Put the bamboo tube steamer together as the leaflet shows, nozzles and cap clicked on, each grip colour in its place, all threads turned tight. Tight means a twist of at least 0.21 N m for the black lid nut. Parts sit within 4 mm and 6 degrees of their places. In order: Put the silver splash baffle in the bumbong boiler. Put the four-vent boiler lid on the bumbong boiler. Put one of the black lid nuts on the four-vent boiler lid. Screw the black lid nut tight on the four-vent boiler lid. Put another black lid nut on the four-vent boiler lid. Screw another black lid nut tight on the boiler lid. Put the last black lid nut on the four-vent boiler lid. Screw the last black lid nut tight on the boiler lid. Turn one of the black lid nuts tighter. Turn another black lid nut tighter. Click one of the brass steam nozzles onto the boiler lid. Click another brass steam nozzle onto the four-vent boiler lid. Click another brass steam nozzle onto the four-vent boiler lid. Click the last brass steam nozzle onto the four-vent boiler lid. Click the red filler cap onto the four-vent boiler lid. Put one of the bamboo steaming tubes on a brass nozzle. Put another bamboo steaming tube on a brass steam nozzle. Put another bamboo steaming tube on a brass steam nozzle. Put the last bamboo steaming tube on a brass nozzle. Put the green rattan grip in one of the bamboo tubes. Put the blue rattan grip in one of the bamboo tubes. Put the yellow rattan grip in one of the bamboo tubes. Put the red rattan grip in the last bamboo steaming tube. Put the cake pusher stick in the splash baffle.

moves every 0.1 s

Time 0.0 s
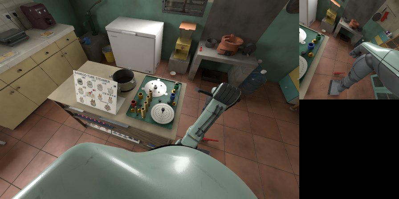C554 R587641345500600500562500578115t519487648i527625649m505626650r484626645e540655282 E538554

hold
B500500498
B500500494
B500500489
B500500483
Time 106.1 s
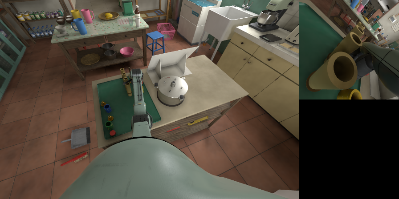C554 R466686428508599507462496593017t520538648i531574650m508574649r487549571e489642314 E491554

R500490499
R501480499m500487495r500501497
R505468498500501500500
R511459497500503500500
R519456494500503500500r500501499
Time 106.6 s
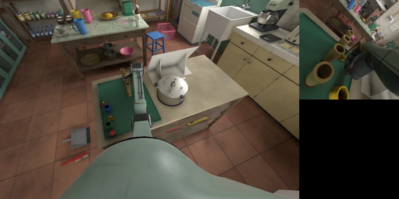C554 R470670427508599508465496593017t520538648i531574650m508574649r486551568e489641315 E491554

R527459491499503500500
R536467488499504500500
R542474487499504500500
R546482485499504500500
R547487485499504499500
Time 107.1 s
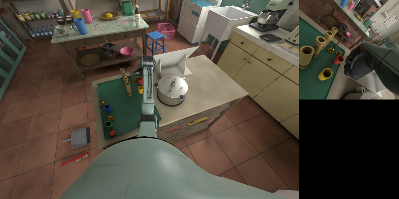C554 R491655420508599507471496596017t520538648i531574650m508574649r486551567e497642314 E491554

R549491486499504499500
R550492487499504500500
R551492490499504500500
R551492494499504500500
R550492497499504500500
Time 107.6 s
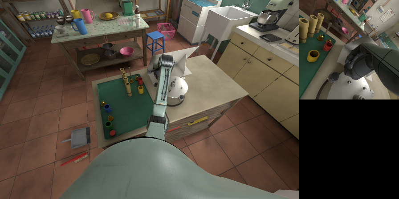C554 R518650414509599506479496598017t520538648i531574650m508574649r486551567e510642313 E491554

R551492500500504499500
R551491503500504499500
R550491506500505500500
R550492508500504500500
R549492510500504499500
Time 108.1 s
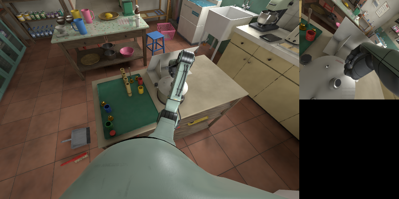C554 R547646417509599505486497599017t520538648i531574650m508574649r486551567e523635316 E491554

R549493511500504499500
R548496511500504500500
R544505510501504500500
R537515508501503499500
R522519505
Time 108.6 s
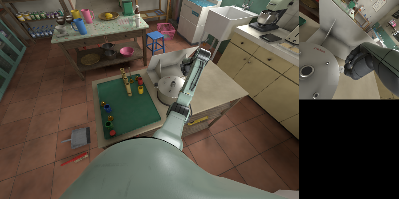C554 R570648422509599503493497600017t520538648i531574650m508574649r486551567e535625320 E491554

R507517502501501499500
R500511501
R499504500
hold
hold
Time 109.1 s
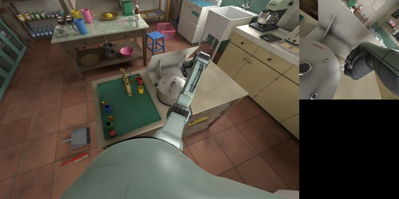C554 R571652423510599504493497600017t520538648i531574650m508574649r486551567e535627319 E491554

hold
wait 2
R498501501498500499500
R496502501495500498500
R495502502495500497500
R496503502496500497500
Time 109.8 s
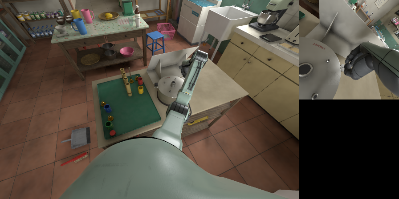C554 R570653423513599499493502600017t520538648i531574650m508574649r486551567e534625321 E491554

R498504500497500498500
R499503500
R499503500
R500503500
R500503500
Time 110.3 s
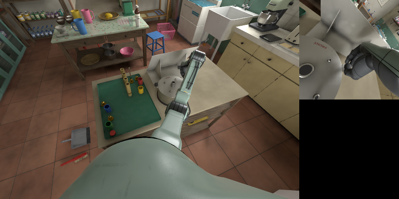C554 R569655423515599496493505600017t520538648i531574650m508574649r486551567e533624322 E491554

R500504500500502500500
R500503500500508500500
R500503500500516500500
R500503501499526500500
R500503501499533500500
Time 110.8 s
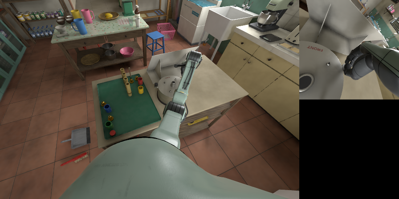C554 R569656423513599493517505598017t520537648i531573649m508574649r486551567e530626322 E491554

R500503501499536500500
R500502500499537500500t503529489i498488496
R500502500499531499500
R500502500499523499500
R500502500499513500500
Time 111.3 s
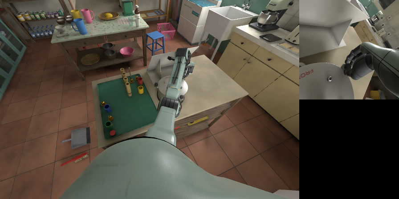C554 R569656423507599488569504572017t520537648i532573649m508574649r486551567e523622327 E491554

hold
hold
R500500500
R500498500
R500497500
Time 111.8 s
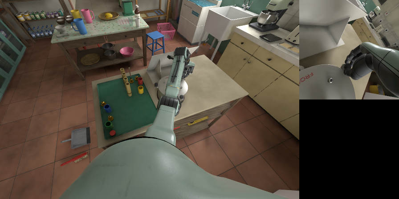C554 R569656423506599487572505569017t520537648i532573649m508574649r486551567e523621328 E491554

R500496500
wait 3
R500498500t502515495i499494498m499494497
R500500500t500501500i500499500m500499500
Rt500499500i500501500m500501500
Ri500501500
Ri500501500m500501500
R499501499500501500500t500500499i500501500m500501500
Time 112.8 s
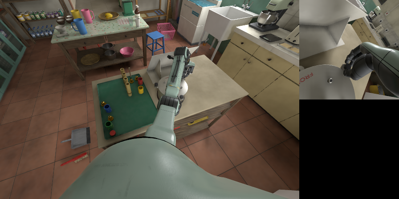C554 R569655423506599487572505569021t520535649i532575649m508575650r486551567e523621328 E491554

R500500499504502501500t500496500i500505500m500505500r500500501
R500500498507504503500t500493500i499509500m500508500r500498506
R501502497509505504500t500495500i499507500m500507500
R502504496508504504500t500498500i499503500m500503500r500499506
R508503489505502502500r500499507
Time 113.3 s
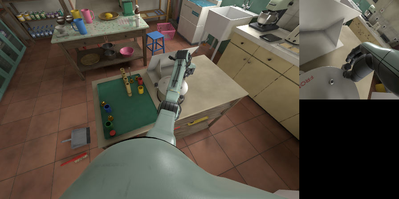C554 R569656423500600499576501565035t519529648i531583649m508583650r487549573e523627324 E491554

R515501484
R517500492r500499504
R513499505
R500500515500499500500r500500501
R486501521500498500500
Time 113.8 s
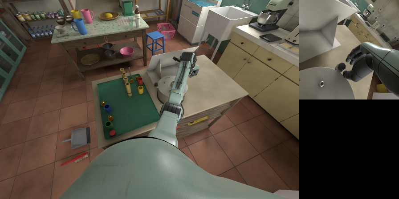C554 R575657422500600500576500565035t519529649i531583649m508583650r487548579e526627323 E491554

R479500523500497500500
R476499522501497500500t506503500
R474500507501497500500t508508500
R475501488500497500500t503504500
R490500479500497500500t500501500
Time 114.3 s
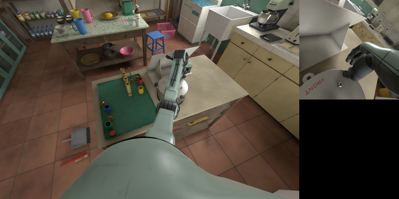C554 R563657426500600500572500569034t521530649i531583649m508583650r487548580e521627324 E491554

R508499480500497500500
R519501481499498500500
R522502479499498500500m498491498
R518502479499498501500m498488498
R518501483499498501500i498494500m499492498
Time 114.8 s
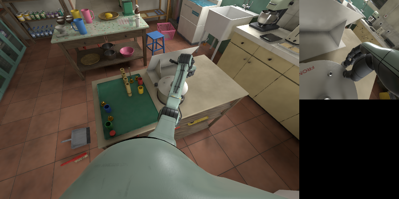C554 R570656418500600501568499573038t520530649i532591651m508582650r487548580e524633318 E491554

R519502501499498500500i498490499m500499500
R517501520499497500500i499492499m500502500
R502500525500497500500i500499500
R485500522500497500500i500501500
R475499519501497499500
